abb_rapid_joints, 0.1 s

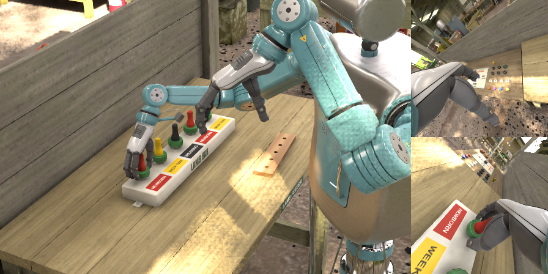R joints 38 40 -15 72 67 -72 -45, 552 -369 71, -1 -1 -100, 74 68 -1, 52, tips 15 13 124, 24 80 125, 6 80 126. L joints 115 45 -54 100 81 -114 49, 458 250 530, 0 0 -100, -100 0 0, 96, tips 15 12 123, 21 -106 124, 4 -106 125. Torso joints 332. Base. Camera 764 1272 1087, -21 -85 -48, -97 25 -2
T_ROB_R: MoveAbsJ [38.5,39.5,-15.0,71.9,66.5,-72.3,-45.0], vmax, fine, tool0;
T_ROB_R: g_MoveTo 52.0;
T_ROB_R: Set_thumb [14.9,13.1,124.3];
T_ROB_R: Set_index [24.0,80.4,125.2];
T_ROB_R: Set_middle [5.8,79.9,125.6];
T_ROB_L: MoveAbsJ [115.0,45.4,-53.8,100.1,80.7,-114.4,48.8], vmax, fine, tool0;
T_ROB_L: g_MoveTo 96.0;
T_ROB_L: Set_thumb [15.2,12.0,123.1];
T_ROB_L: Set_index [21.2,-105.7,124.2];
T_ROB_L: Set_middle [4.1,-106.2,125.3];
Set_torso [332.2];
Set_base [0.0,0.0,0.0];

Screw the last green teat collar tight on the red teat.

T_ROB_R: MoveAbsJ [51.3,36.2,-20.5,51.9,75.2,-83.8,-75.9], vmax, fine, tool0;
T_ROB_R: g_MoveTo 52.5;
T_ROB_R: Set_thumb [15.1,13.3,124.4];
T_ROB_R: Set_index [24.0,80.0,125.2];
Set_base [0.1,0.0,0.0];
